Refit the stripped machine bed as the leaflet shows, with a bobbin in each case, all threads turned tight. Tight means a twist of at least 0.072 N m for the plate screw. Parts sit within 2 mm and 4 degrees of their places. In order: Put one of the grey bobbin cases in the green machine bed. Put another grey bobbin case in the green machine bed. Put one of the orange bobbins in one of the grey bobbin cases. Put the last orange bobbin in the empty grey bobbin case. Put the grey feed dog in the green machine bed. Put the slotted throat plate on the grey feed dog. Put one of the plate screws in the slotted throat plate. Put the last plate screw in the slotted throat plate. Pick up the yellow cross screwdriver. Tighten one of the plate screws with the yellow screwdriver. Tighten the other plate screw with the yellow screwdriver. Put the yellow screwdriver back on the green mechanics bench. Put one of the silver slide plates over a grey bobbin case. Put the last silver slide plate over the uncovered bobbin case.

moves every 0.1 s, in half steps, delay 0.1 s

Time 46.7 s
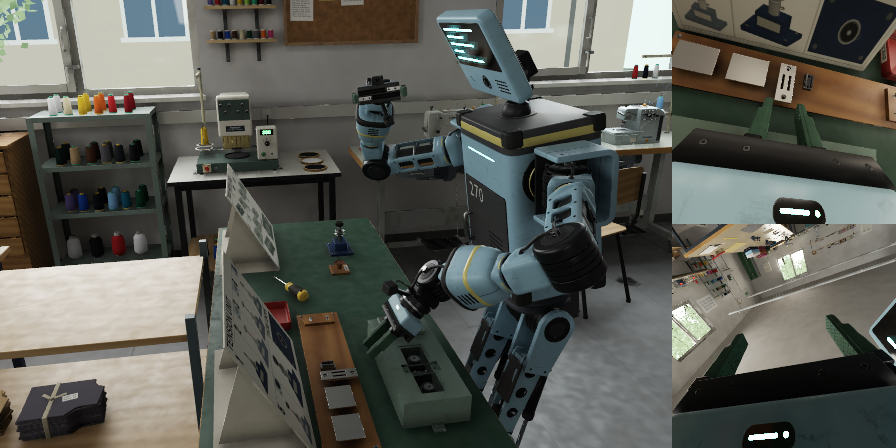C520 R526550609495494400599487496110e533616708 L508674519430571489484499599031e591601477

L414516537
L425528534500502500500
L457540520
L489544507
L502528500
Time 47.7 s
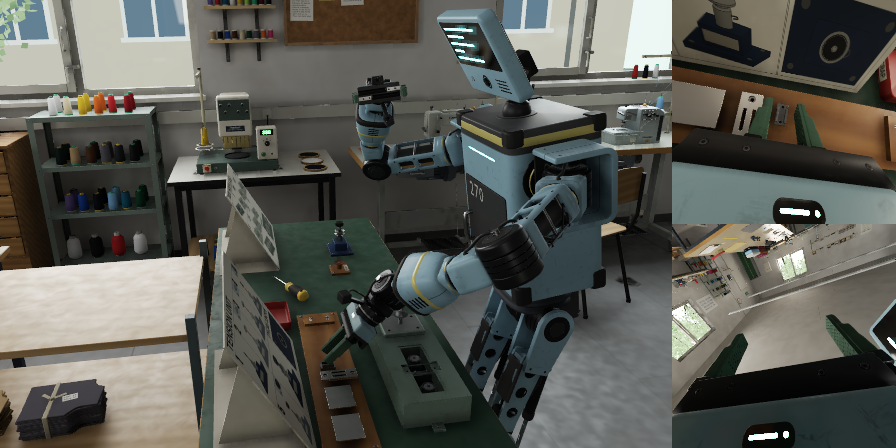C520 R526550609495494400599487496110e533616708 L489684527430571490485499599031e576608487

L498532502
L500514502500500502500
hold
hold
hold
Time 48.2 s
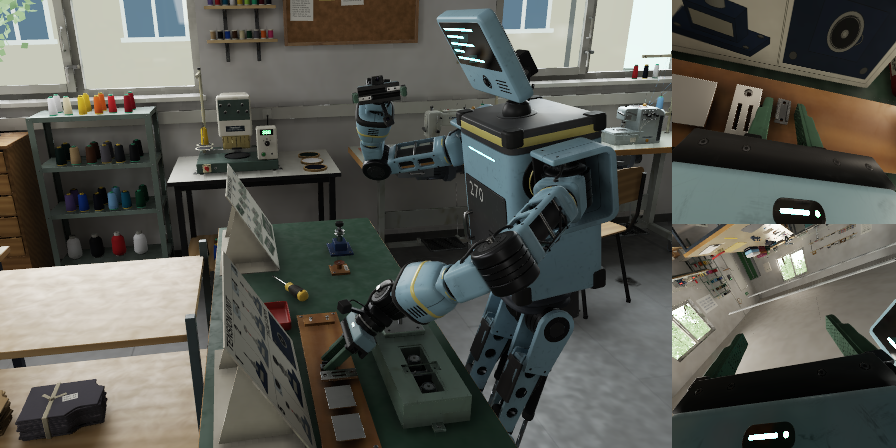C520 R526550609495494400599487496110e533616708 L489690527430570490485499599031e576611488

hold
L498500498
hold
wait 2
L500500500500500500479
hold
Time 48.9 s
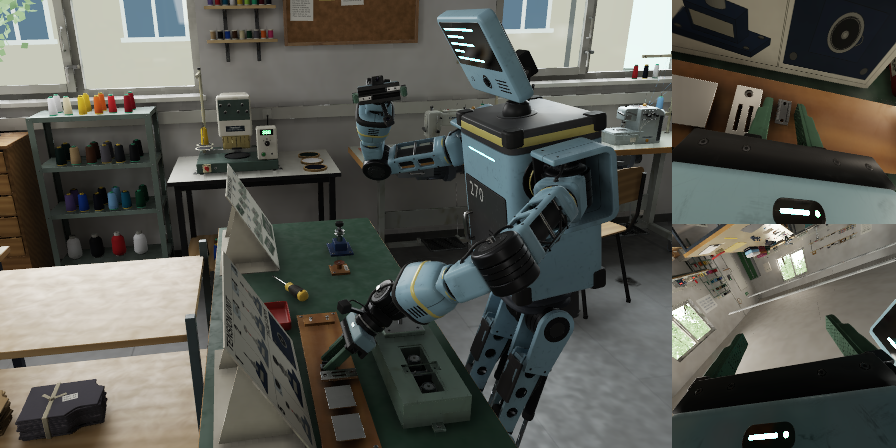C520 R526550609495494400599487496110e533616708 L489690527430570490485499599029e576611488

hold
hold
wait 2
L498488500
L498472500
L500448500
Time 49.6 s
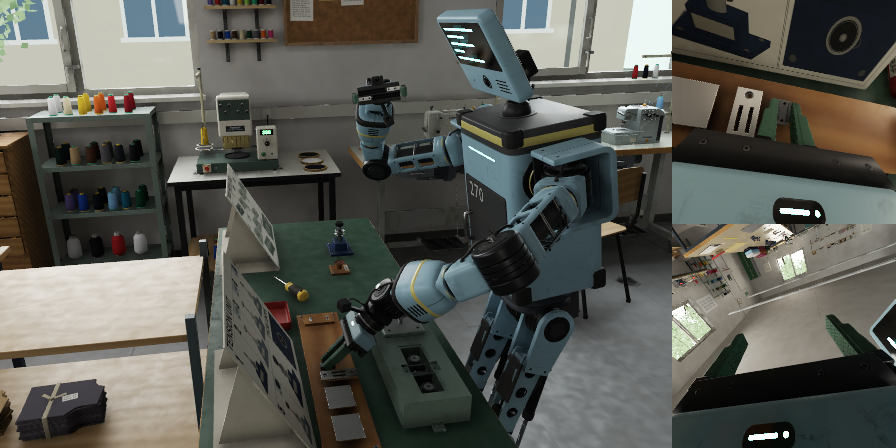C520 R526550609495494400599487496110e533616708 L489687527430570490485499599017e576609487

L506432499e510454483
L528428488
L556440477
L581464468500498500500
L593488466500496500500
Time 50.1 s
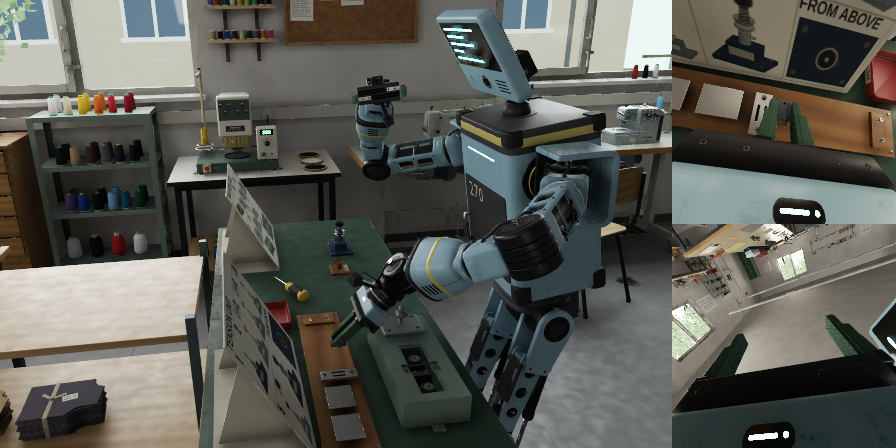C520 R526550609495494400599487496110e533616708 L500671523430570490485499599017e588599478

L598498463
L598500463500498498500
L598500463500498498500
L598500465500496500500
L595508466
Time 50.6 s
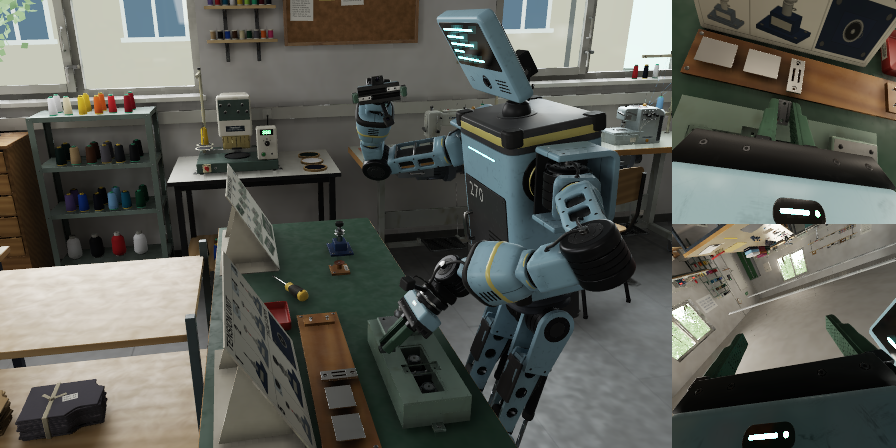C520 R526550609495494400599487496110e533616708 L527671512430571487482499598017e615600469

L585516469500498500500
L553532479
L521540493
L504530497
hold
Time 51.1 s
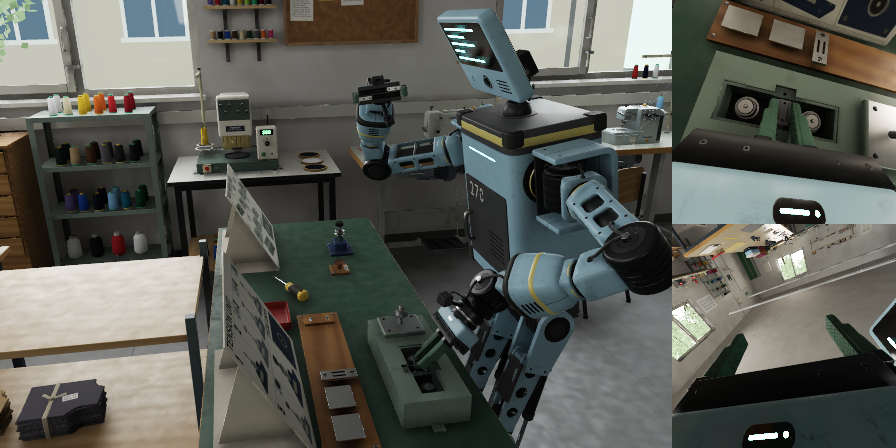C520 R526550609495494400599487496110e533616708 L540678508430571487481500598017e627601469

hold
hold
L500502500
L498504500
L498504500
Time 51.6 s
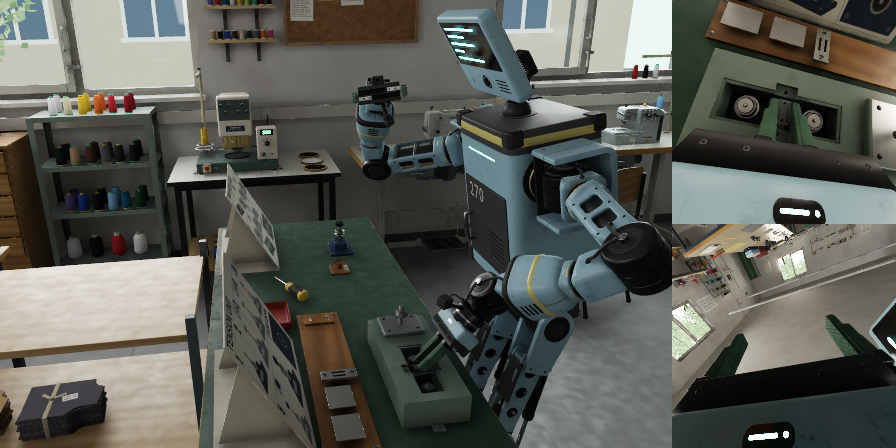C520 R526550609495494400599487496110e533616708 L540679508430571487481500598017e626601469

hold
hold
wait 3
L500504500
L500510500
L500512500
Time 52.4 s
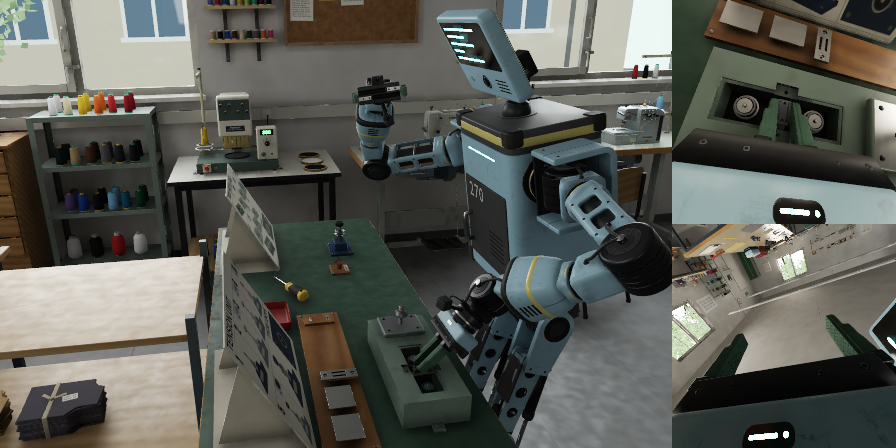C520 R526550609495494400599487496110e533616708 L540680507430571487481500598017e625601469

L502510500
hold
L500502500
hold
hold
L500502500500500500527
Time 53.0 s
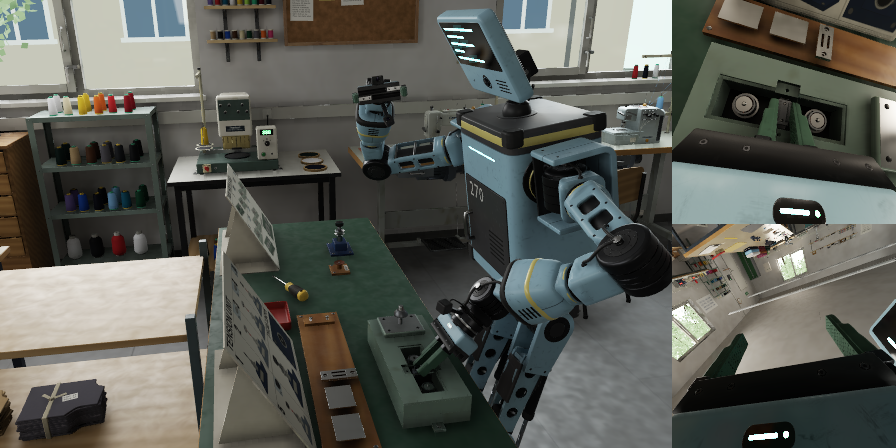C520 R526550609495494400599487496110e533616708 L540681507430571487481500598017e625602469

hold
hold
hold
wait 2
L500486500
L496474499
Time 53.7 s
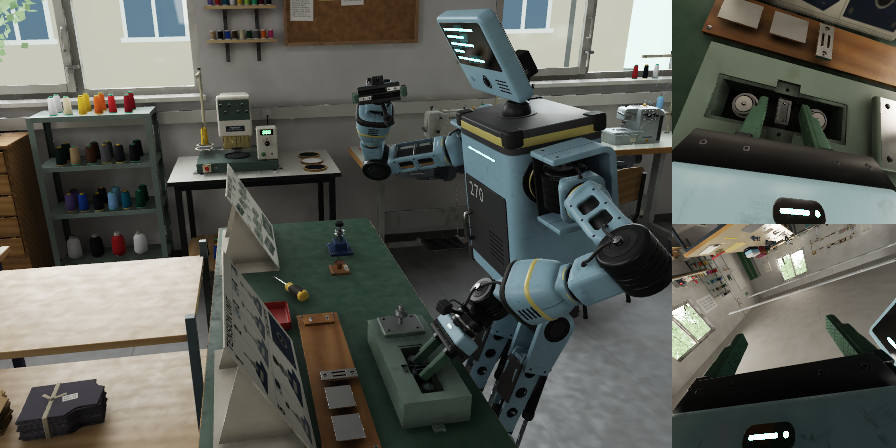C520 R526550609495494400599487496110e533616708 L540681507430571487481500598044e625601469

L483464504
L463464507
L436476512500502500500
L413492515
L403500519e401498515
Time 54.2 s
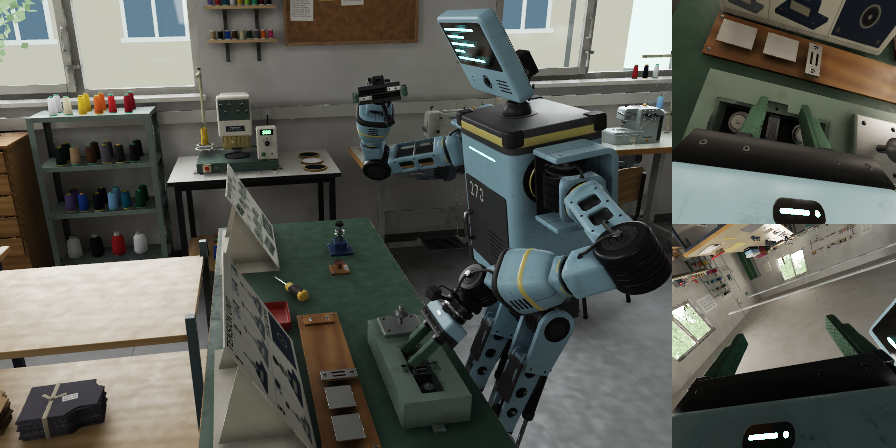C520 R526550609495494400599487496110e533616708 L529673509430570487482499598044e616601469

L403500519498502500500e402496521
L405500520e410498524
L409506520e415502529
L417518517e425508532
L430532513
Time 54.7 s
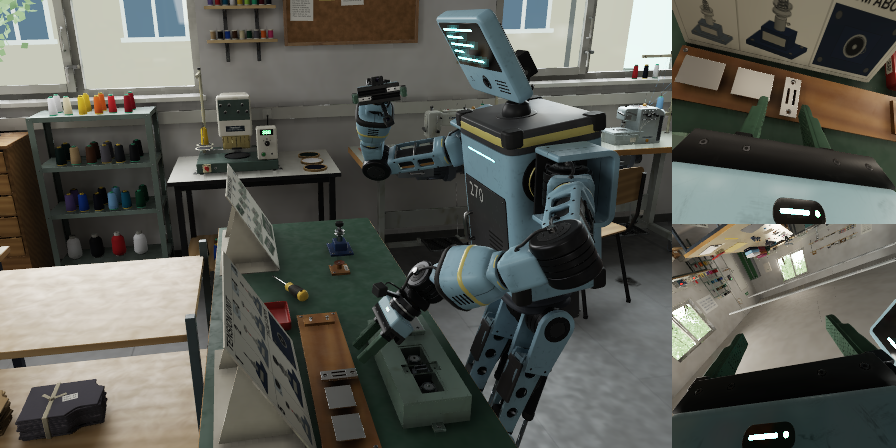C520 R526550609495494400599487496110e533616708 L503674515430571488483500598044e591601477

L463546507
L490546503502502500500
L502528500
hold
hold
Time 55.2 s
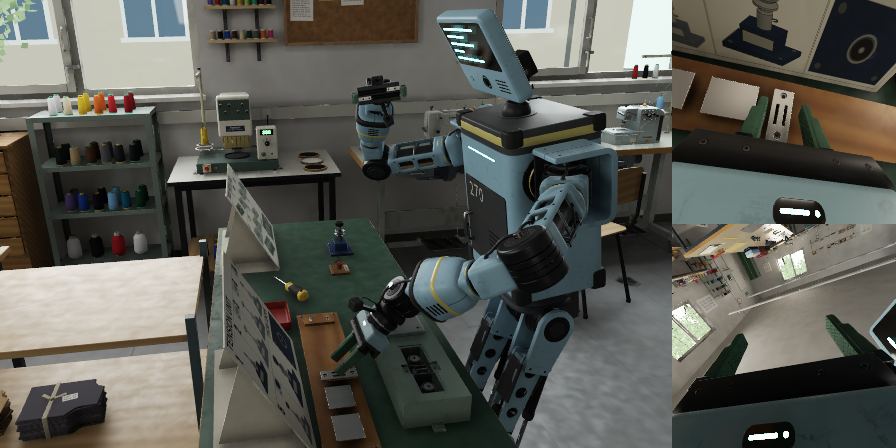C520 R526550609495494400599487496110e533616708 L495683516430571489483499599044e585605480

hold
L500506498500498502506
L500508498
hold
L500502500
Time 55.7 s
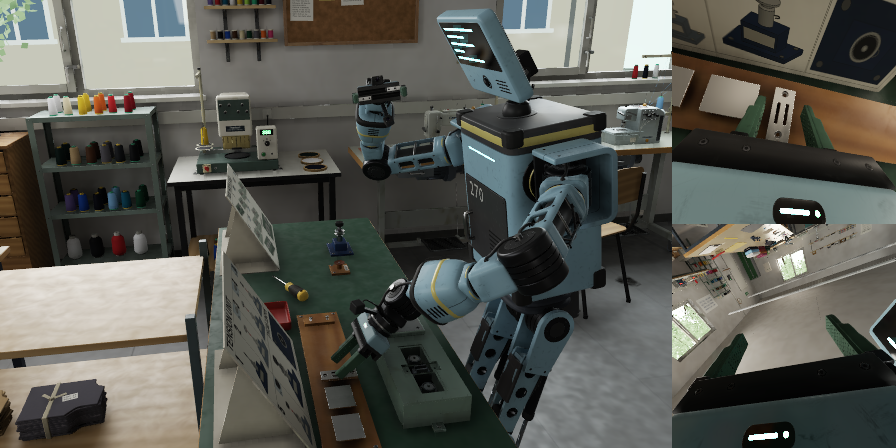C520 R526550609495494400599487496110e533616708 L495684516429570488483499598050e585606480

L500510500
L500518500
L500518500
L500512500
hold
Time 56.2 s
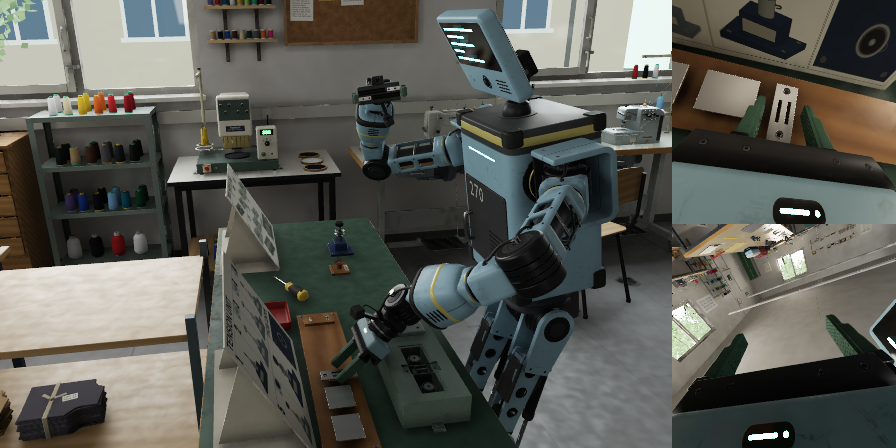C520 R526550609495494400599487496110e533616708 L495688516429570488482499598050e585608481

hold
hold
hold
L498500500
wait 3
L500498500498500500474
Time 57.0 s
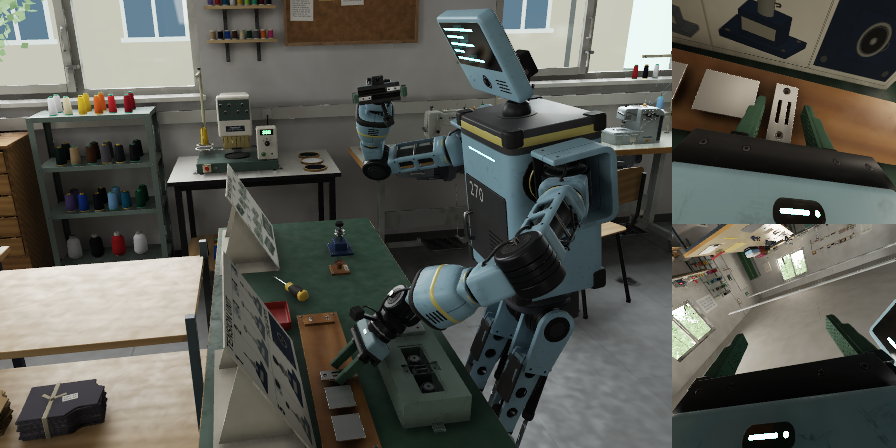C520 R526550609495494400599487496110e533616708 L495688516429570488482499598050e585609481

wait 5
L500502500500500500490
hold
hold
hold
hold
L500488500
L502474500
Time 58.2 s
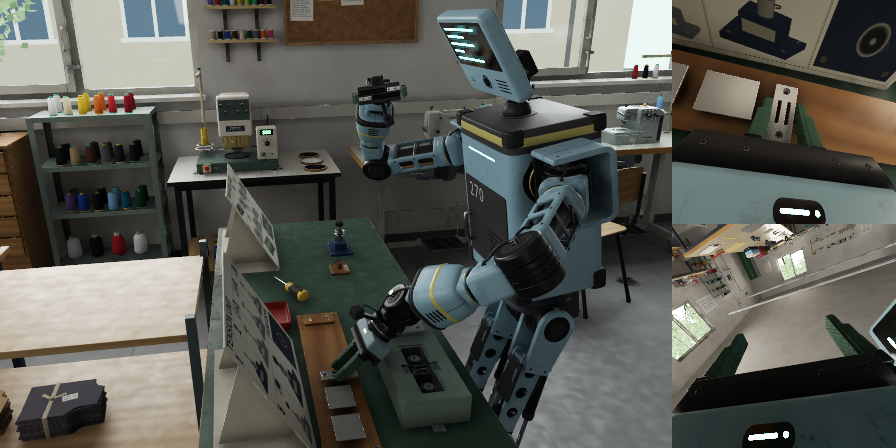C520 R526550609495494400599487496110e533616708 L495687516430570488482500598031e585608481

L504454501
L515444496
L544454490500500498500
L575472486501500496500
L591484482501500496500
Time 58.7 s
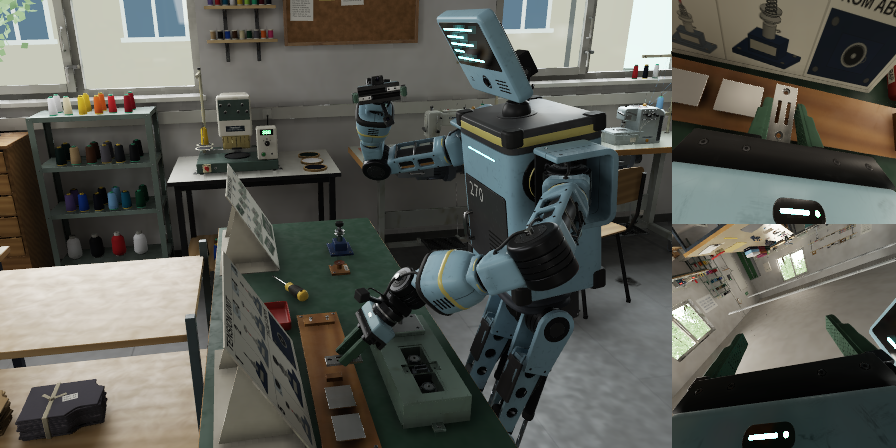C520 R526550609495494400599487496110e533616708 L502676515430571488483500598031e595602475

L591490482501500496500
L591494482501500496500
L591494482501500494500
L589496484501500494500
L583498485501500496500
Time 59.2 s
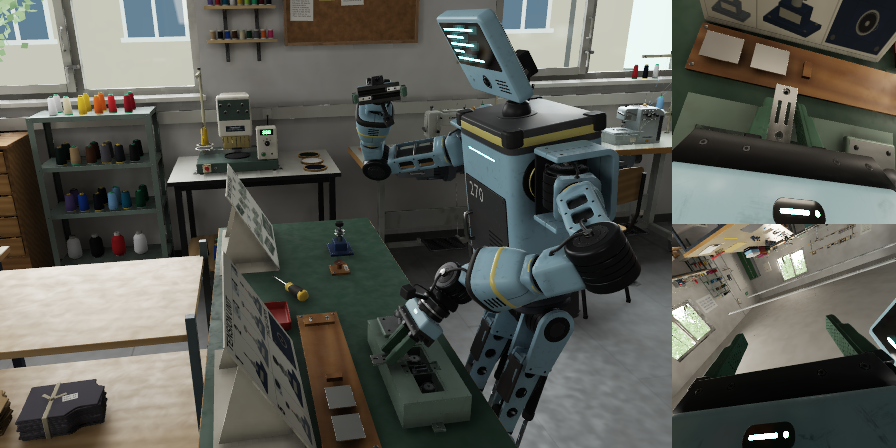C520 R526550609495494400599487496110e533616708 L528674510433574488483500598031e618600469

L562506488
L537514493500500498500
L517512496
hold
hold
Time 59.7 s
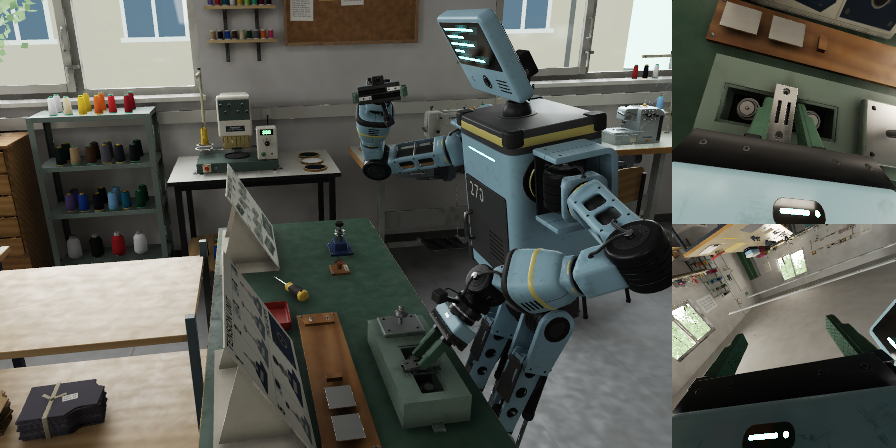C520 R526550609495494400599487496110e533616708 L540676507435575488483501599031e628600469

hold
L498502500
L498504500
hold
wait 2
L500500502502498500500
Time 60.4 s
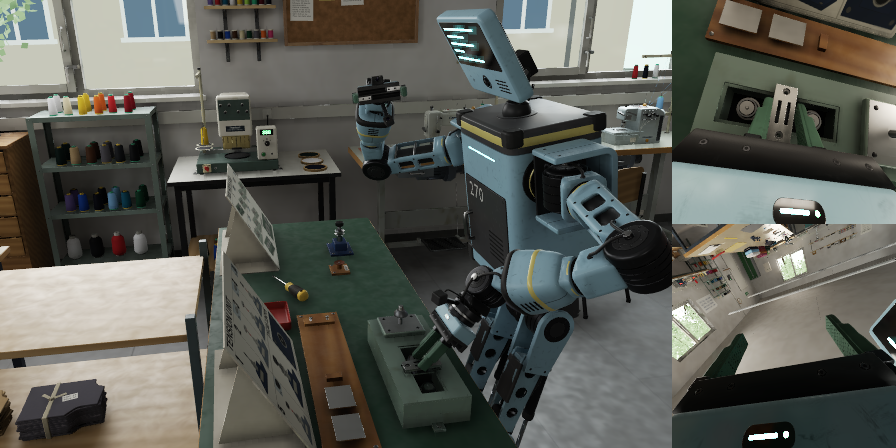C520 R526550609495494400599487496110e533616708 L540676507435575488483501599031e627600469

hold
hold
L500500500
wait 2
L500504500
L500508500
hold
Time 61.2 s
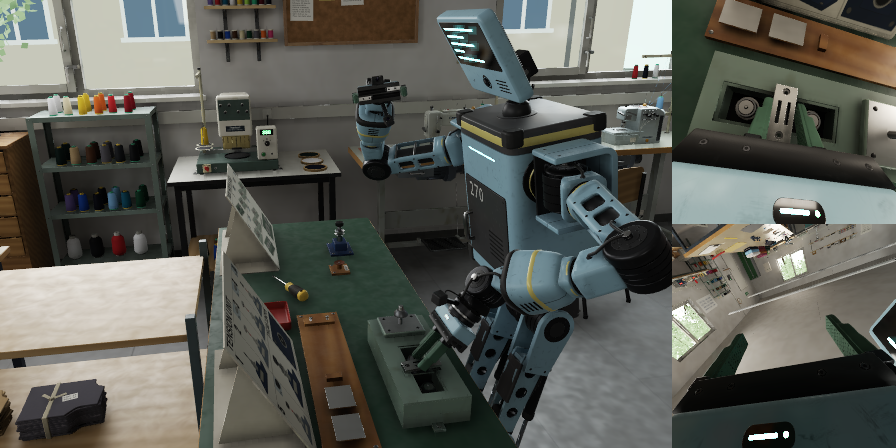C520 R526550609495494400599487496110e533616708 L540677508435575488482500598031e626600469

L498502500
L498504500500502502500
L500506500499502504500
L500506500497500508500
L502506500497500510500
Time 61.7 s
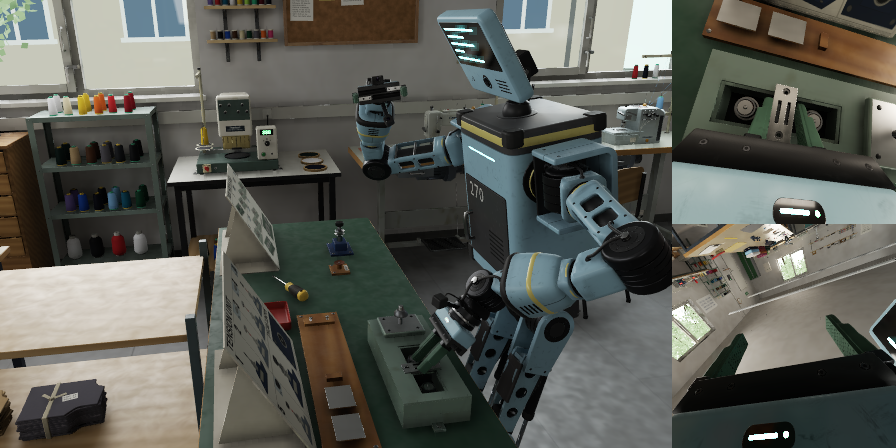C520 R526550609495494400599487496110e533616708 L539678507433573488483500599031e626601469

L502504500499500508500
hold
hold
L500502500500500498510
L500502500500500498506
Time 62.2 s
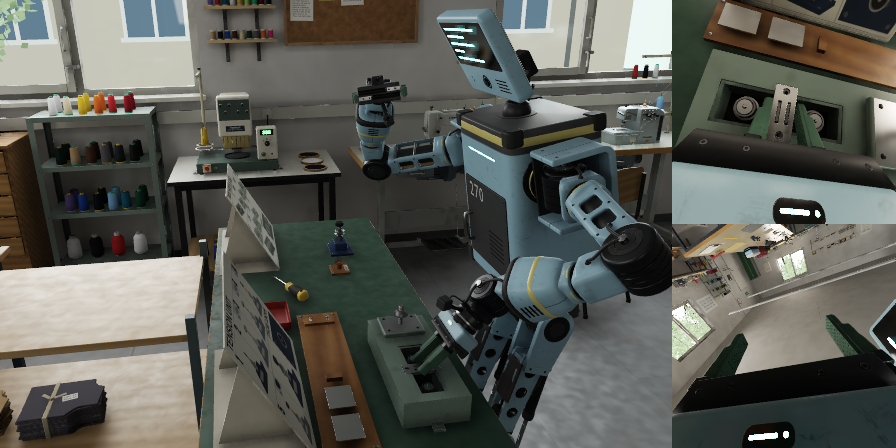C520 R526550609495494400599487496110e533616708 L540679507430570487483500598031e626601469

hold
hold
hold
hold
L500486500
L498474502500498500500
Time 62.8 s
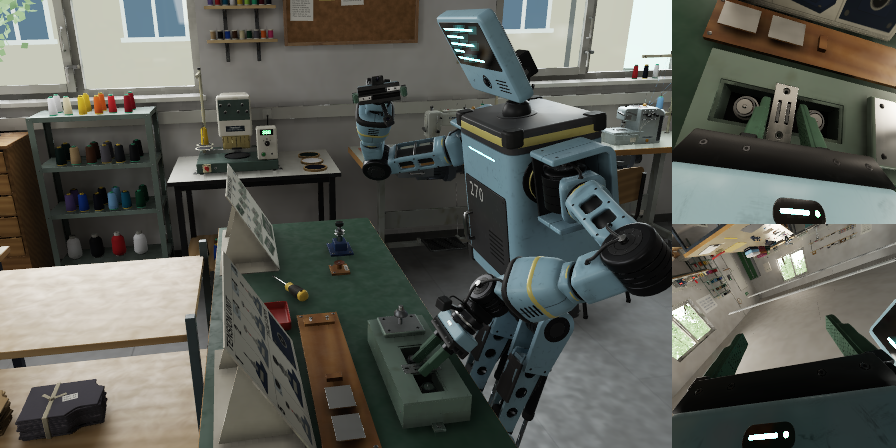C520 R526550609495494400599487496110e533616708 L540678508430571488483500599037e627601469

L488474513502494498500
L476480525506488497500e456496500
L466488532509480493500
L461496535513472490500
L458500541516468488500
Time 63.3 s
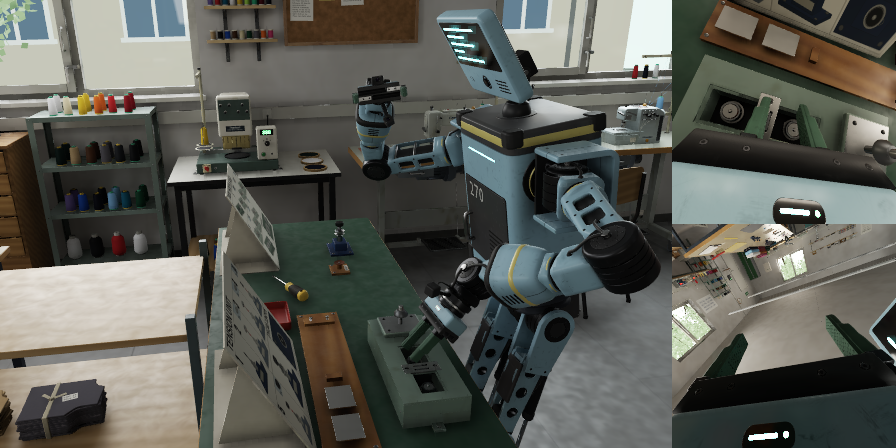C520 R526550609495494400599487496110e533616708 L533674514436575483468494595037e613600470

L455500547514468488500
L453500548513468490500
L453502548515468490500
L453502548516466488500
L453500548514468488500
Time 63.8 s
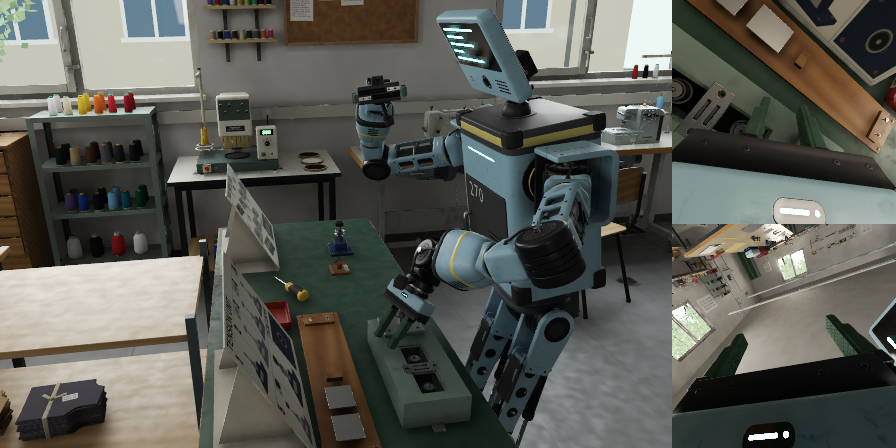C520 R526550609495494400599487496110e533616708 L520674528451584477439486578037e586602479

L455500549513468490500
L455500549515468490500e433500550
L459500553515468490500
L460498555515468490500
L464502558516468488500
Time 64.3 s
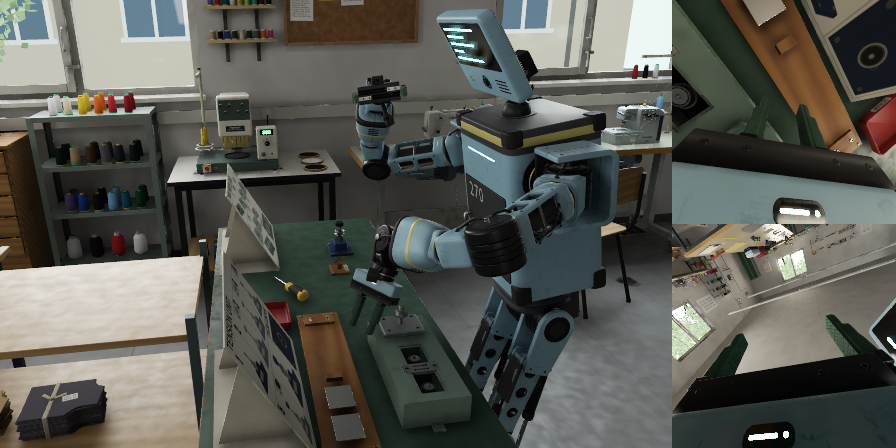C520 R526550609495494400599487496110e533616708 L508674542467592478417484553037e568603493

L466500556515468490500
L470500559515468490500
L472502561515468490500
L469500563515468490500
L469500563513470490500
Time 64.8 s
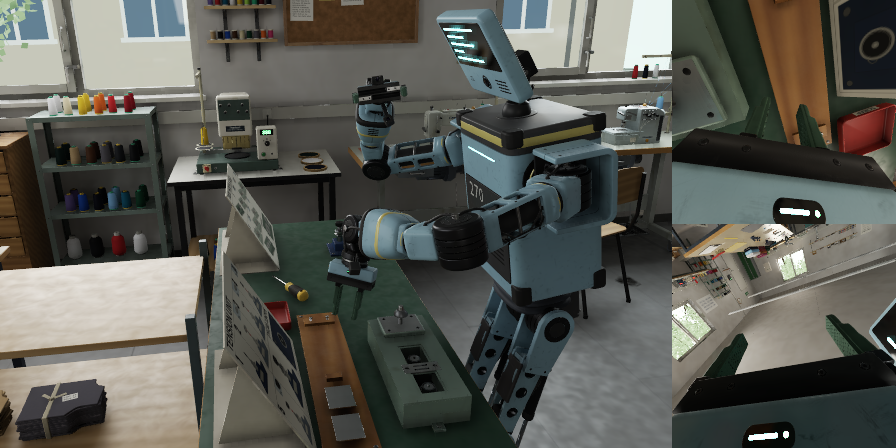C520 R526550609495494400599487496110e533616708 L500674559484597485403487523037e557607508

L471500563515470490500e468506560
L472500561515468490500
L472500557515468490500
L475508553515470490500
L478522547511474493500
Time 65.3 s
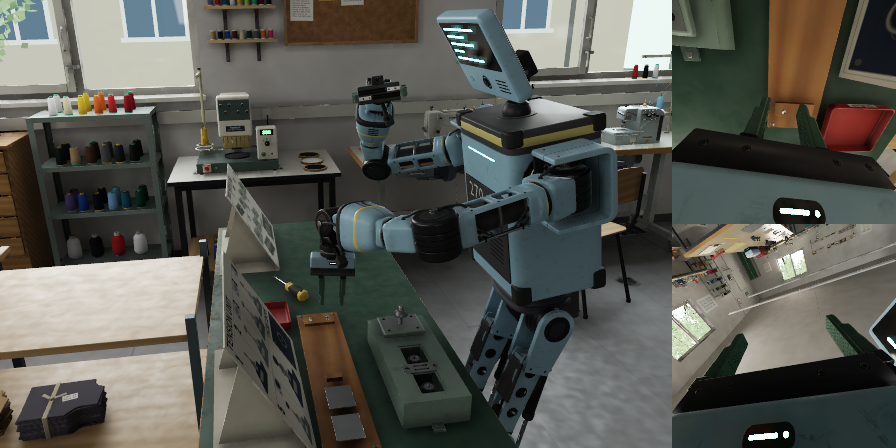C520 R526550609495494400599487496110e533616708 L492674575497600496400497492037e549610525

L480536542509480495500
L488546527
L497548508502498500500
L500532498
hold
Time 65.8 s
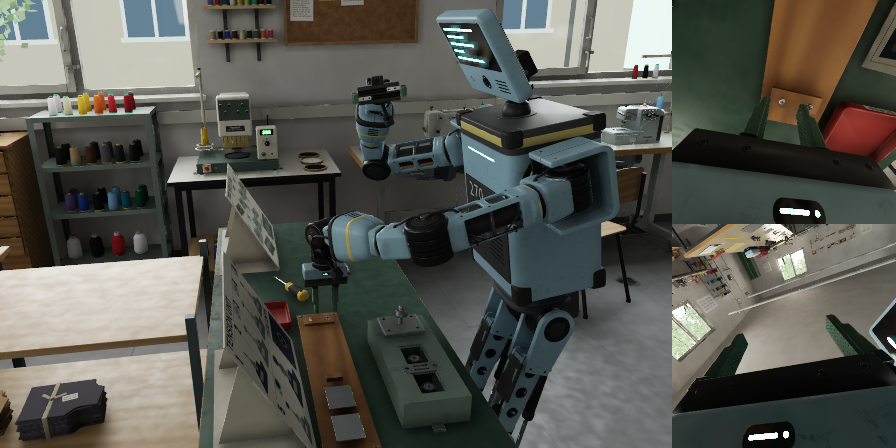C520 R526550609495494400599487496110e533616708 L489685581500600501401500483037e548617533

L500500500
hold
L502502500
L503512504
L505522507
L505520505
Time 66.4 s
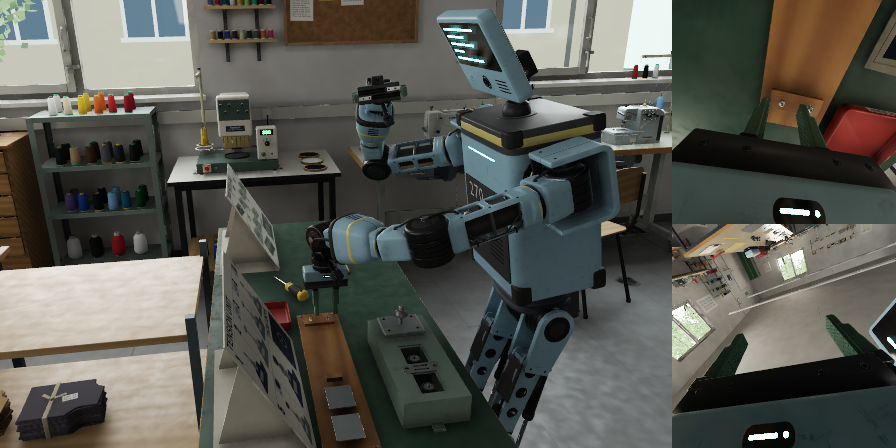C520 R526550609495494400599487496110e533616708 L490687582500600501401500483037e549618534

L502510502
L500504500
hold
hold
hold
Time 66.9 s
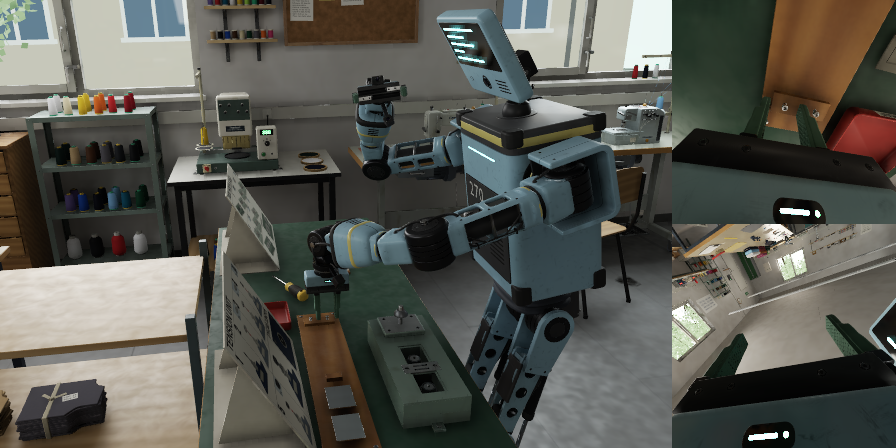C520 R526550609495494400599487496110e533616708 L490689582500600501401500483037e549619534

L498500500500500500462
hold
hold
hold
hold
hold
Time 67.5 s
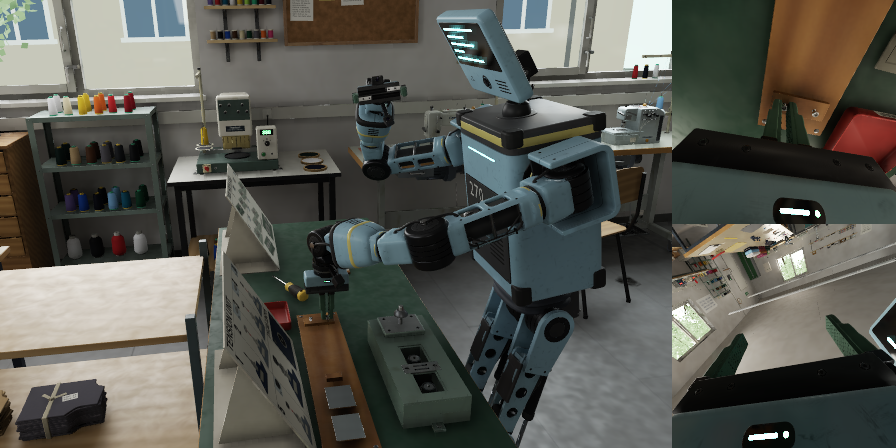C520 R526550609495494400599487496110e533616708 L490689582500600501401500483008e549619534

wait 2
L500488500
L502472500
L503450494e496470481
L506438487e498462471
L516450472500512500500
L526474457500526498500
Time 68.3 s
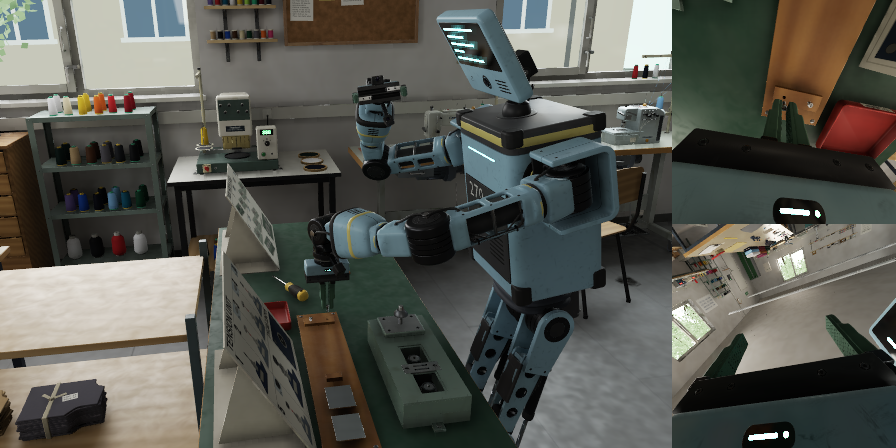C520 R526550609495494400599487496110e533616708 L491678580499600501401499484008e549612527

L534488442500532498500
L537494436500534498500
L539496433500536498500
L541498433500536498500
L541498433500536500500
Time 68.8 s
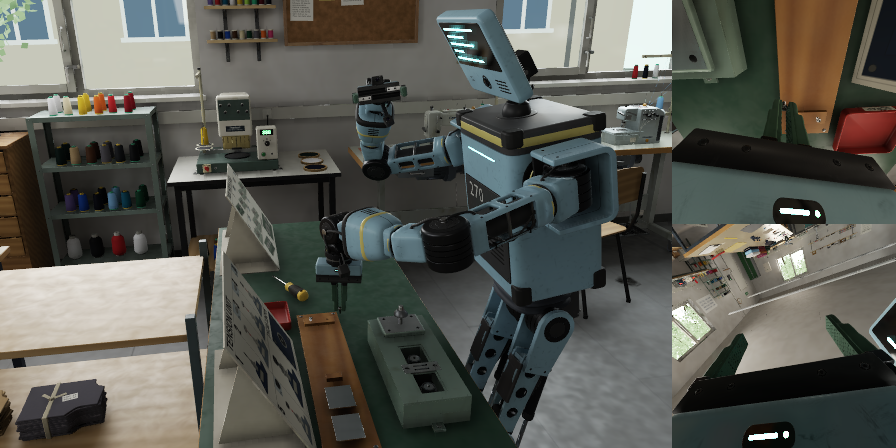C520 R526550609495494400599487496110e533616708 L501675563500600501401500516008e557611508

L540498431500536500500e543486437
L540498431500536498500
L539498433500536498500
L541500433498536500500
L539498433498534500500
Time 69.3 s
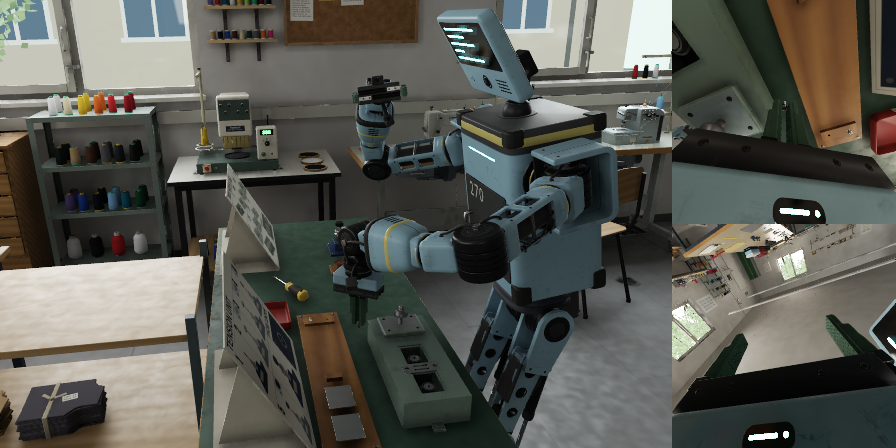C520 R526550609495494400599487496110e533616708 L512674544500600501413499549008e571608492

L540496431500534498500
L540498431500536498500
L539498433500536500500
L539498433500536500500
L539498433500536500500
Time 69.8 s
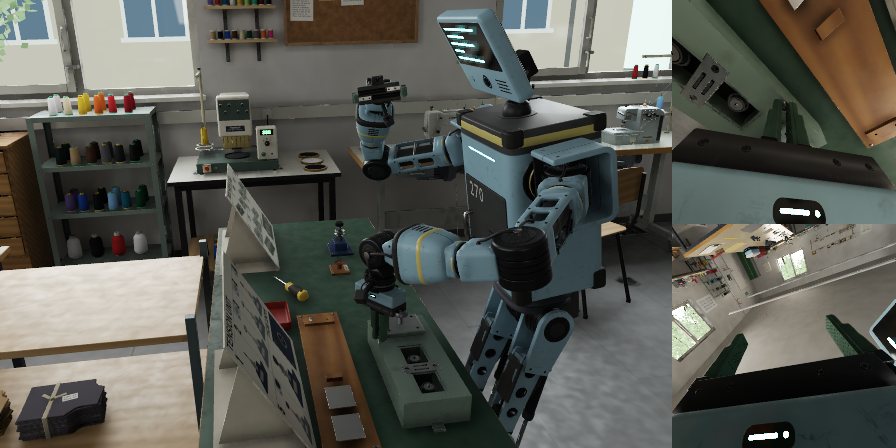C520 R526550609495494400599487496110e533616708 L523674525499600500434500576008e587605480

L539498435500536500500e557482469
L536498442500534498500
L529500449500532498500
L521508460498522500500
L516514474
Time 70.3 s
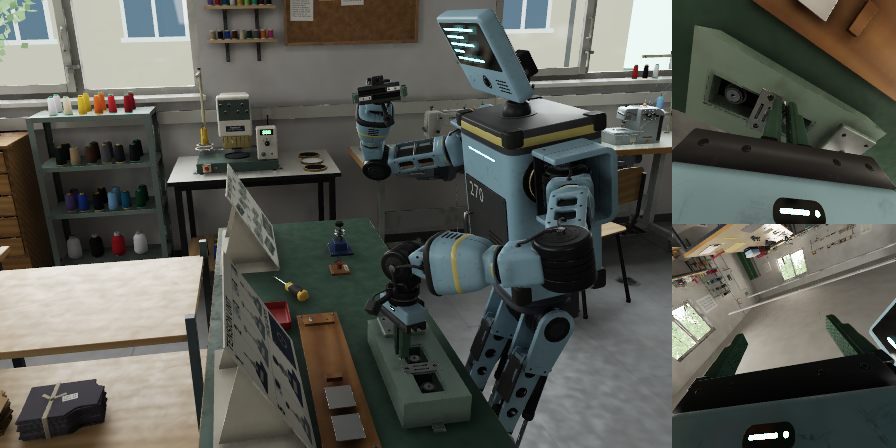C520 R526550609495494400599487496110e533616708 L533674509500600500462500592008e600602473

L508510485500502500500
hold
L500500500
hold
hold
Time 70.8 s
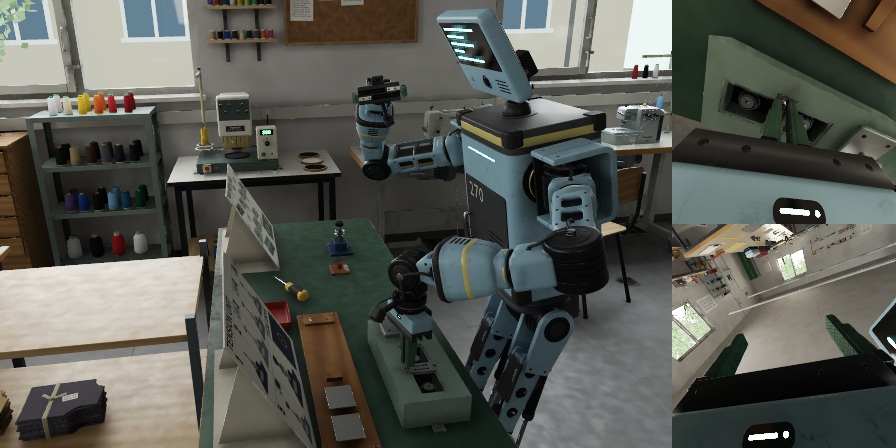C520 R526550609495494400599487496110e533616708 L534675507500600500463500593008e601603473

L500502502
L499504504
L499502504502500500500
L500502502
L500504500
L502506500
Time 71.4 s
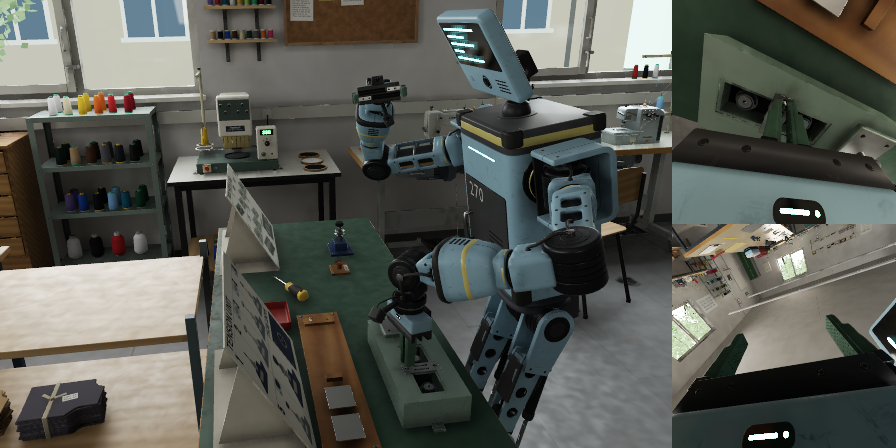C520 R526550609495494400599487496110e533616708 L534676507499600501463499593008e601603473

L500508500
L500508500
L500508500
L500508500
L500508500
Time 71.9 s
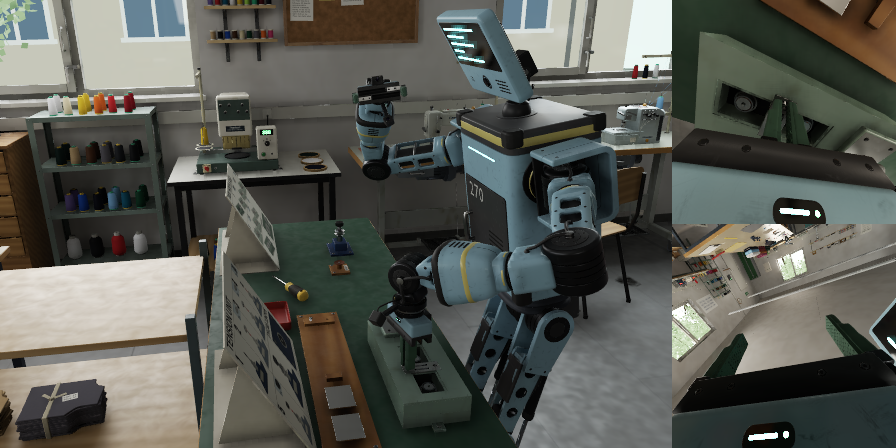C520 R526550609495494400599487496110e533616708 L534678507499600501463499593008e601604473

L500508500
L500506500
hold
hold
L500504500500502500514
hold
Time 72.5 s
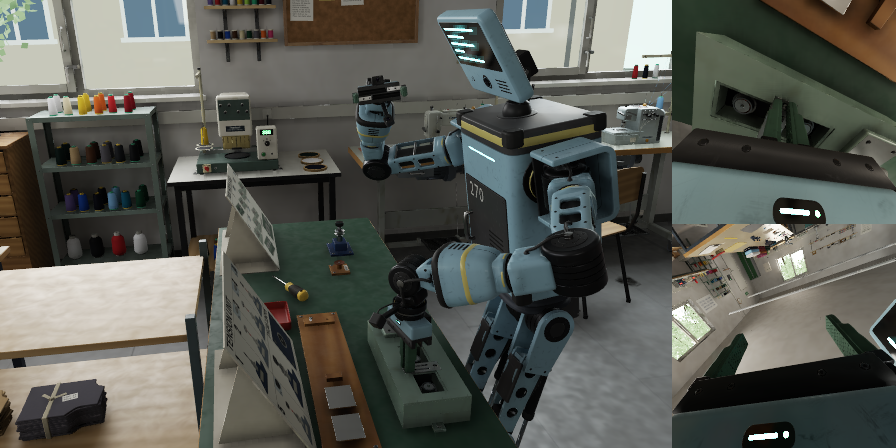C520 R526550609495494400599487496110e533616708 L534679507499600501464499593008e601604473

hold
hold
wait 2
L502492498
L500480500500498500500
L488474515500494500500
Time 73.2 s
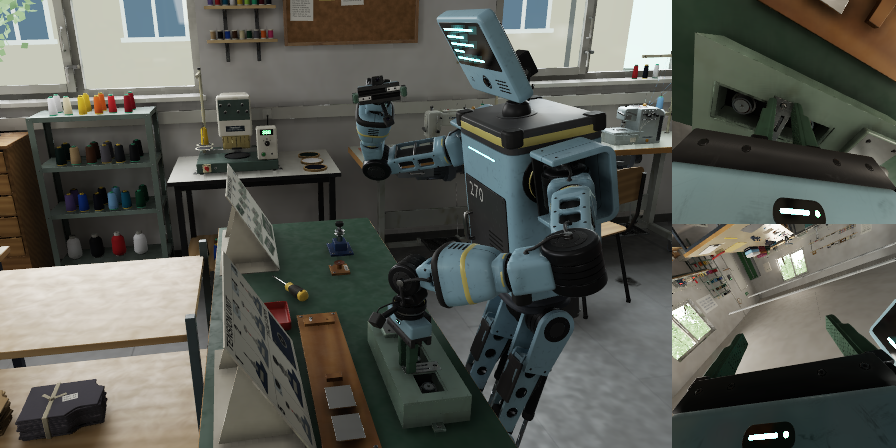C520 R526550609495494400599487496110e533616708 L534678508499600500464499593022e601603473

L478476529500488500500
L466486544500476500500
L459496553500468500500
L456500561500466500500e435504532
L451500564500464500500
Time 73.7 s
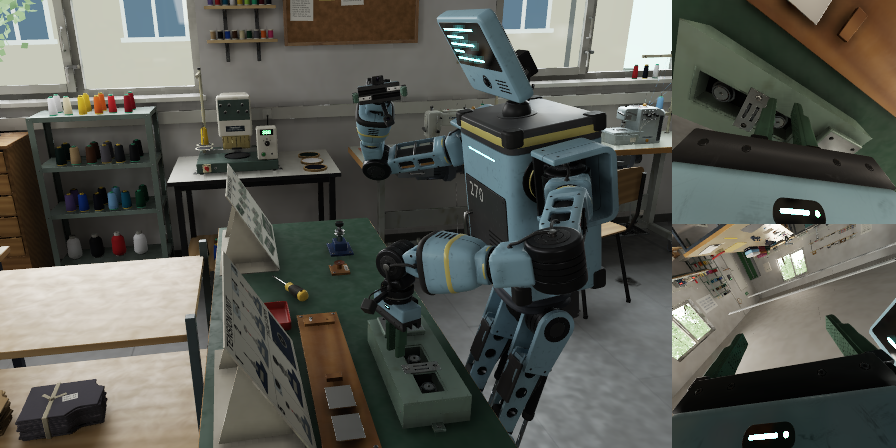C520 R526550609495494400599487496110e533616708 L526674518499600501446499584022e589604478

L449500566500464500500
L451502566500464500500
L451500566500464500500
L451500566500464500500
L451500566500464500500
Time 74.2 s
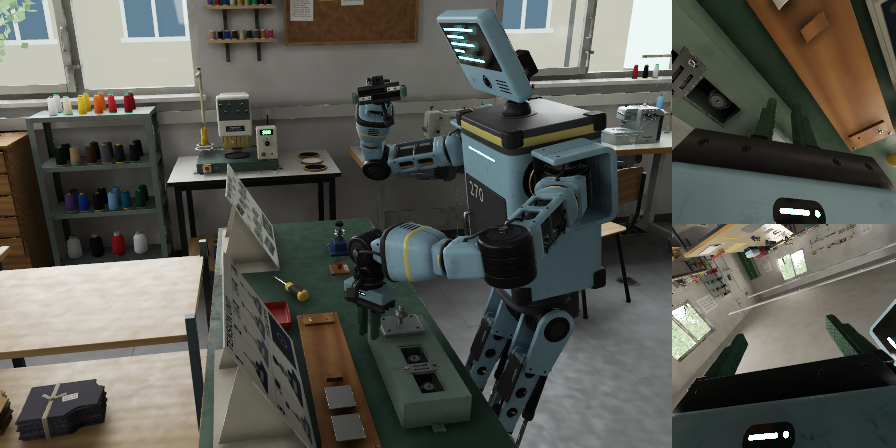C520 R526550609495494400599487496110e533616708 L512674536500600501421499561022e571607491

L451500566500464502500e446504557
L449500566500464502500e447502562
L449500566500464500500e449504564
L451502566500464500500e453506568
L451500566500464502500
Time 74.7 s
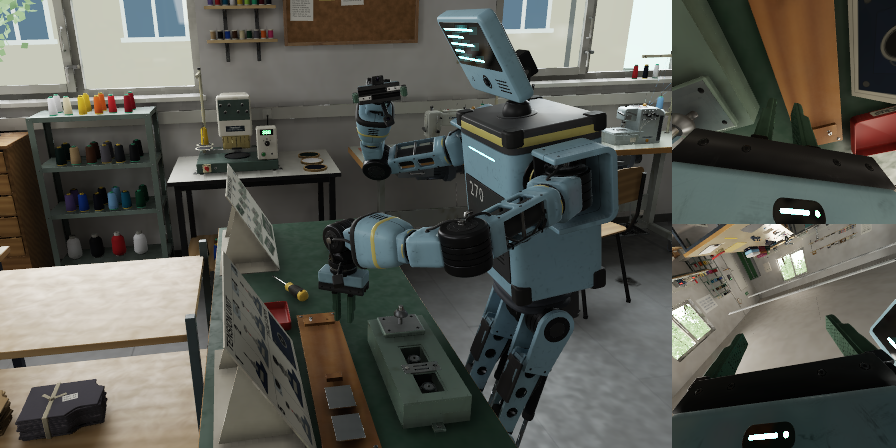C520 R526550609495494400599486496110e533616708 L498674555500600501405500530022e557609509

L449498566500464502500
L451502566500464500500
L451502564500466502500
L454506558500466502500
L461520551500472502500
